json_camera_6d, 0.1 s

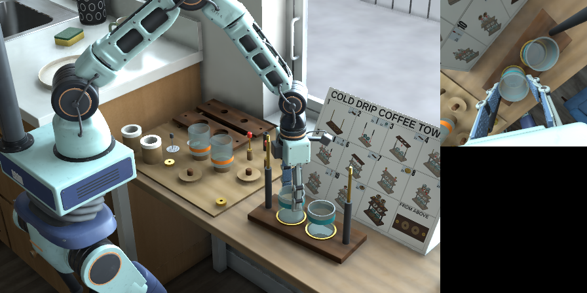R 183 124 1781, 4 85 53, 23 51 -83, 67. Base. Camera 1881, -4 -85 -53
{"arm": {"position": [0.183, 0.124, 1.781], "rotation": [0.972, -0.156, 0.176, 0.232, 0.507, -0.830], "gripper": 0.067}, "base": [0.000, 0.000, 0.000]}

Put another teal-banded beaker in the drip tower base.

{"arm": {"position": [0.183, 0.129, 1.784], "rotation": [0.972, -0.157, 0.176, 0.232, 0.508, -0.830], "gripper": 0.056}, "base": [0.000, 0.000, 0.000]}
